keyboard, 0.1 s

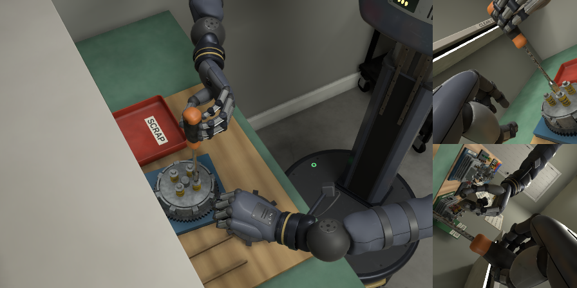R -43 822 607, -57 6 -82, 82 5 -57, 27, tips 15 26 125, 21 68 125, 4 68 126, -13 68 122, -27 63 109. L 13 936 486, -56 79 26, 71 62 -33, 13, tips 15 -27 124, 15 -66 125, 7 -43 74, -10 -40 66, -21 -39 60. Base. Camera 1117, 0 82 57, 100 0 0

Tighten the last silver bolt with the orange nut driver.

R> x15
